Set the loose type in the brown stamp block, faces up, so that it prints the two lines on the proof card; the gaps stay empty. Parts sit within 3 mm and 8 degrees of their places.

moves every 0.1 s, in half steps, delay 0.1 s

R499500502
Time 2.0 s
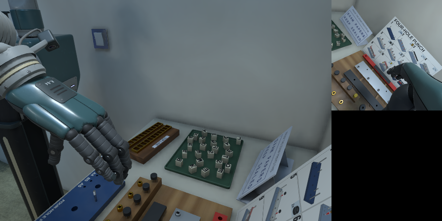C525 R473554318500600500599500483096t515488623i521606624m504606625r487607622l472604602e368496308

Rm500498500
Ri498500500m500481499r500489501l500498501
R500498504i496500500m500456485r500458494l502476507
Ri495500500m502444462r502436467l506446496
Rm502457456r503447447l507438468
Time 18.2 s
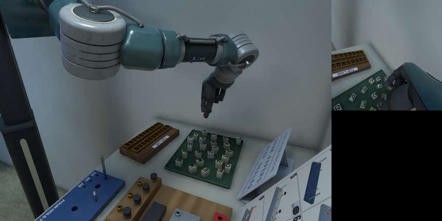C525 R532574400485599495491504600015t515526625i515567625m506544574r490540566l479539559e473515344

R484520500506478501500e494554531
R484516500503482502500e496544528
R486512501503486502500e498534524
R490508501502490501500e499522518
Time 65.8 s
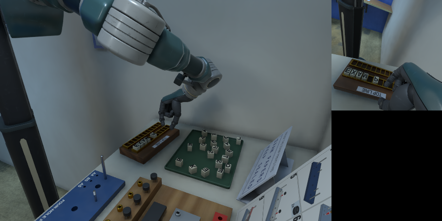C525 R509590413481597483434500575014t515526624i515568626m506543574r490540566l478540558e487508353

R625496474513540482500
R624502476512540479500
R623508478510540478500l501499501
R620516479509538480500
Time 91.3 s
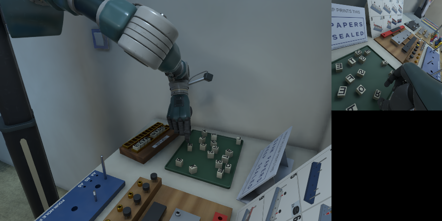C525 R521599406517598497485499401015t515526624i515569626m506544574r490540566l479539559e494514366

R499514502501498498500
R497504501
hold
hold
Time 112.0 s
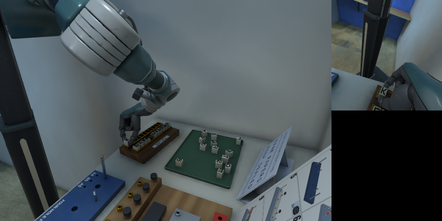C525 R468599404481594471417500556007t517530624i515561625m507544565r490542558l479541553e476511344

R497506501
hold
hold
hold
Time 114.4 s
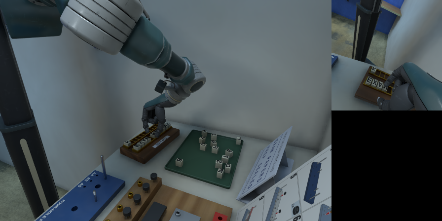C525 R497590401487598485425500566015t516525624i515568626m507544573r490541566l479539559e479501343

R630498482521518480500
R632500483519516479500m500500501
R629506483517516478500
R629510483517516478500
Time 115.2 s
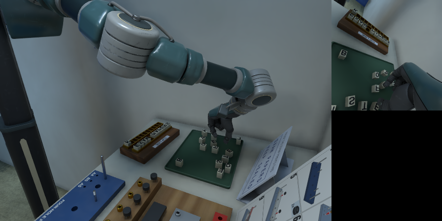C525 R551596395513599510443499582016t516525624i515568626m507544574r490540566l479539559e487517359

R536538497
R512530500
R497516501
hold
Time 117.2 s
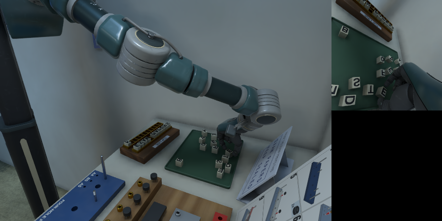C525 R552607396514599510444500583015t515526624i515568626m507544574r490540566l479539559e490523369

hold
Rt500505500i501494500
R496498500t500504500i501494500
Rt499501499i500497499
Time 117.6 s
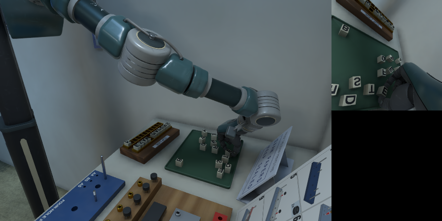C525 R552607396514599510444500583008t515530625i516563626m507544574r490540566l479539559e490523369

Rt500506498i501493497m500500498r500500499l500500499
Rt501511497i502489496m500500497r500500497l501500497
R496494500t502514496i502488496
R496474500m500500497r500500497
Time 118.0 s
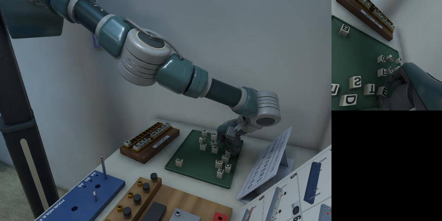C525 R552607396514599510444500583007t515531624i516561625m507544572r490540564l479539557e490523369

R491452500m500500497r500500497l501500497
R468434505501496498500m500500497
R439426507500492500500m500500497r500500497
R406432511500488500500m500500497r500500497l500500498
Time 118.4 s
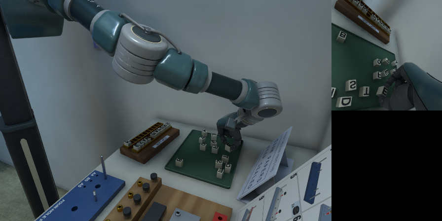C525 R549598396515598510442501582006t515531624i516561625m507544569r491540561l480539555e485516356

R380448517502486501500
R362468521502484501500i502488496m500500497r499501497l500501498
R356478522502482501500
R355488521500482500500m500500497l500501499
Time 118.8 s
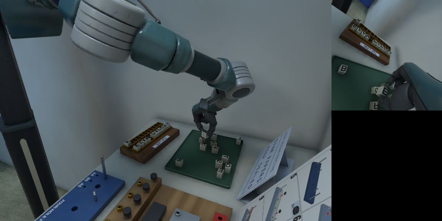C525 R525588399514598511434501575006t515531624i516561625m507544566r490541558l479540552e478497340

R356492522500482500500
R356498519499482502500m500501498r500501499l500501499
R356502519501482503500
R361510518502482501500
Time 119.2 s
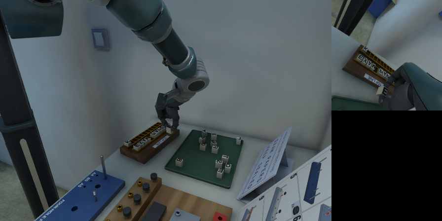C525 R497587403512599512425501566007t515531624i516561625m507545563r490541557l479541551e479478339

R368516517500484500500
R393524515500486500500r500502499l500501500
R426532513502490501500
R461534508
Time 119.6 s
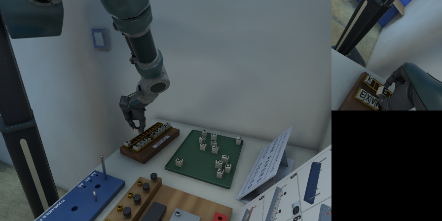C525 R473590406511598514418501558007t515531624i516561625m507545563r490543556l478541551e479480339

R484528505
R496516502
hold
hold
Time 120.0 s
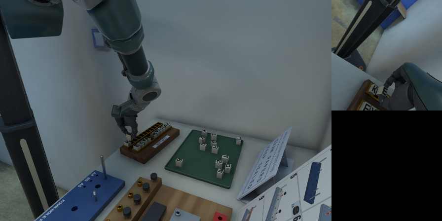C525 R470595407510598515418500557007t515531624i516561625m507545563r490543556l478542551e477485338

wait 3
R499500502
R499502502t503512496i501488496
hold
R499500502
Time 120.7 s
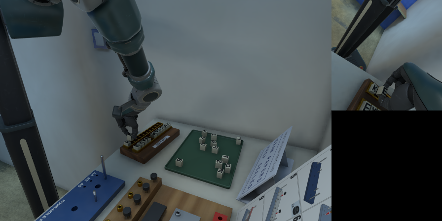C525 R470595407510598515418500557007t517531624i515561625m507545563r490543556l478542551e477486338

hold
hold
R499500506498490499500
R498500508498482499500
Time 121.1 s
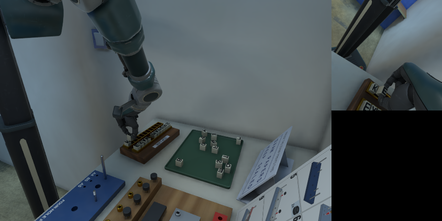C525 R470595407510598515415500553007t517531624i515561625m507545563r490543556l478542551e477486338

R498506508500484500500t500512497
R498512503
R499516502
R499514502
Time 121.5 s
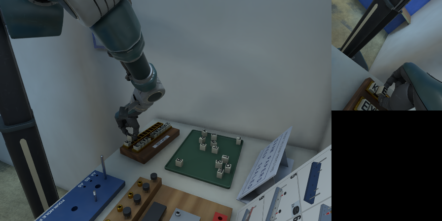C525 R470597408509598515413500549007t517531624i515561625m507545563r490543556l478542551e475491337

R497512505
R496510507
R498508503
R497508501
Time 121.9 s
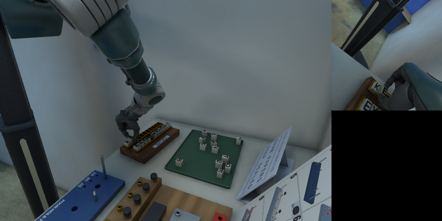C525 R471599408509598515413500549007t517531624i516561625m507545563r490543556l478542551e474494337

hold
hold
Rt499513496
hold
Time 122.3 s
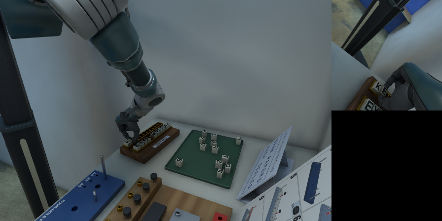C525 R470600408509598515413500549007t517531624i516561625m507545563r490543556l478542551e474495337

hold
hold
Rt499509498i501491498
Rt500503499i501497499
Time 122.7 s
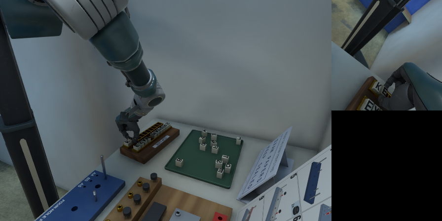C525 R470600408509598515413500549007t517531624i515561625m507545563r490543556l478542551e474495337

Rt500499500i500501500
Rt500499500
Rt500498500i500502500
Rt500498500i500502500
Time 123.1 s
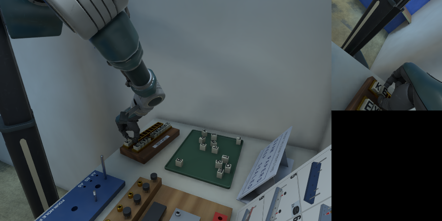C525 R470600408509598515413500549010t517529624i516563625m507545563r490543556l478542551e474495337

Rt500497500i500503500
Ri500503500m500500502r500499501l500499501
Rt499499500i499503500m500499506r500500503
Rm500498507r500499504l501498505
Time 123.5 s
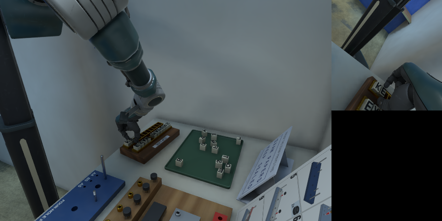C525 R470600408509598515413500549014t517526624i515566625m507545565r490543557l478541552e474495337

R499498502m499498508r500498507l501499503
R499478502t499500500m499500505l501499506
R510458503500498500500r500500503l500499504
R548448509501492498500m500500502r500500502l500499504
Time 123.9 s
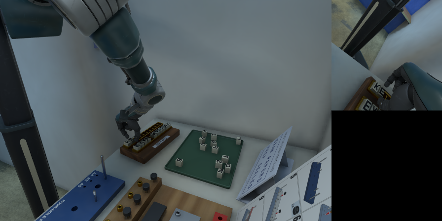C525 R472595408508598515413500548014t515526624i515568625m506543572r490541564l479539558e476491337

R590452516504486498500m500500502r500500502l500500502
R622466521506482497500
R634482523509482496500r500499501
R638494525510482494500r500499501
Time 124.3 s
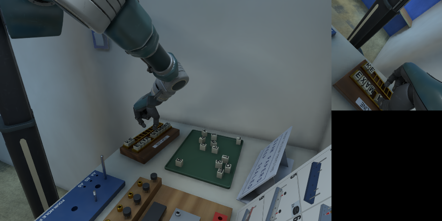C525 R493589412509598520408500539014t515526624i515568625m506543574r490541565l478539559e476498339

R638498523510480494500
R638504523509480496500
R638510523507482495500
R631518521507482495500
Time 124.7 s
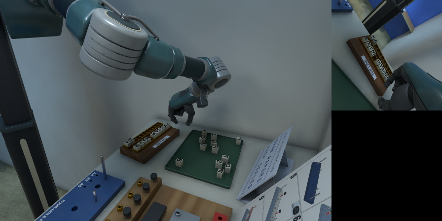C525 R522590417507596529404499527014t515526624i515568625m506543574r490540566l479539559e482518354

R623522519506482494500
R603532517505484496500
R583542515502488497500
R551544508499492497500
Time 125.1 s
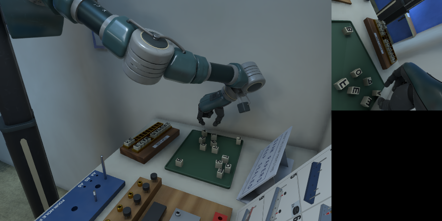C525 R545597421504594535401498516014t515526624i515568625m506543574r490540566l479539559e495524379

R521536503
R500522496
R496508495
hold
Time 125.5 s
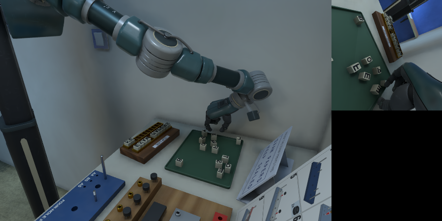C525 R546601421504594534401499515014t515526624i515568625m506543574r490540566l479539559e497524387

R497500501
hold
hold
hold
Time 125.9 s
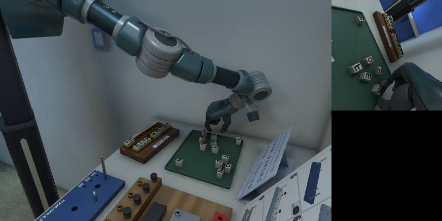C525 R546602421505594534401500515014t515526624i515568625m506543574r490540566l479539559e497524388

hold
R494496499
R492496498
hold
hold
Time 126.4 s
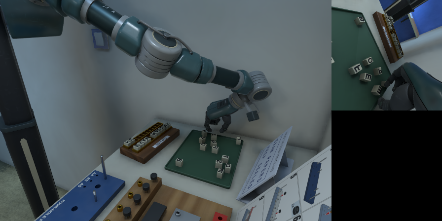C525 R546601421505594534401500515014t515526624i515568625m506543574r490540566l479539559e497524386

hold
R493506505
R490514506
R490520506
R493520501
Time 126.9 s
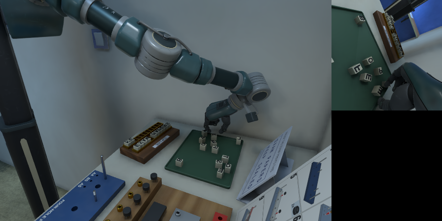C525 R545603421505594534401500515014t515526624i515568625m506543574r490540566l479539559e497525388

R496516500
R496510500t500503500i500497500
R496504502499498497500t500505500i501495500
R496500500i501495500
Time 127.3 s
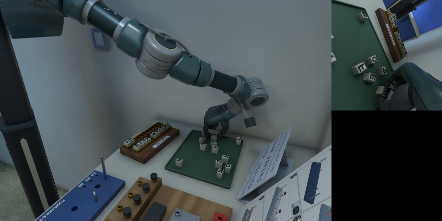C525 R545607422505594534401499515012t515527624i515567625m506543574r490540566l479539559e497526390

Rt500504500i501495500
Rt500504500i500495500
Rt500503499i500497499
Rt501507497i501492497m500500498r500500498l500500499
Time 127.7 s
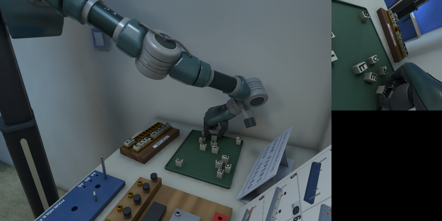C525 R545607421505594534401500514007t515531625i516563626m506543574r490540566l479539559e497526390

Rt501512496i502488496m500500497r500500497l501500497
R496494502t501513496i502488496
R495476502m500500497r500500497
R492454498500498500500m500500497r500500497l501500498
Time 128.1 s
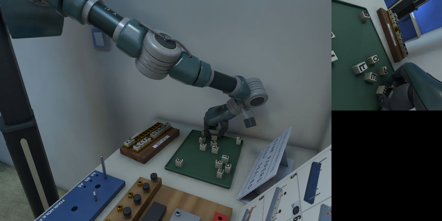C525 R545607422505594534401500514006t515531624i516561625m506543571r490540563l479539557e497526389

R477434480500480500500m500500497l500500498
R459428463500456500500m500500497r500500497l500500498
R441438450500428500500m500500497r500500497l500500498
R427454450500410500500e497464448
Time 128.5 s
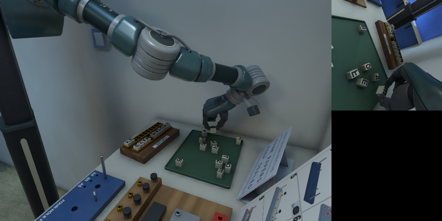C525 R539593415496594534401501487006t515531624i516561625m506544567r491540560l479539554e495521376

R417470455498400499500m500500497r500501498l500501498e499454449
R410480460497398501500e496454450
R403486468497396501500
R402490474499396502500m500501498r499501499l500501499
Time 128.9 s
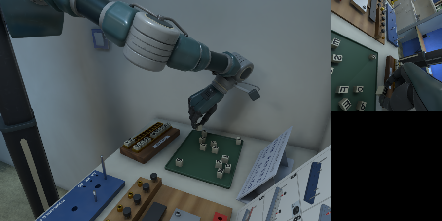C525 R521588406476594523432501426006t515531624i516561625m506544564r491541558l479540552e494513365

R399492484499398502500
R398496493497398501500
R398500502498398499500r500501499l500501499
R398502509500398500500
